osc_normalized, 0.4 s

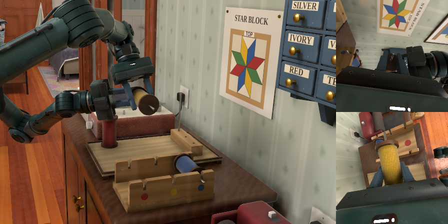R 517 -87 214, 17 -50 -85, -98 1 -19, 44. L 516 -24 221, 89 -42 19, -21 1 98, 24. Base. Camera 175 -1074 500, 37 88 -28, 92 -38 4

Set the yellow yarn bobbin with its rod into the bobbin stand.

[0.003, -0.115, 0.024, 0.000, 0.000, 0.000, 0.38, 0.004, 0.095, 0.000, 0.015, -0.005, 0.000, 0.57, 0.000, 0.000, 0.000]
